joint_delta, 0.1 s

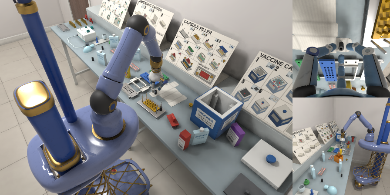R joints -16 41 5 106 -8 33 -122, 489 159 48, 1 -1 -100, -86 51 -2, 30, tips 0 -23 147, 20 12 147, -20 12 147. Torso joints 561. Base. Camera -159 -570 906, 44 57 -69, 79 -62 0

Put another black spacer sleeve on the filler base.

R498517498499496482504499t500500500i500500500m500500500 B500500500
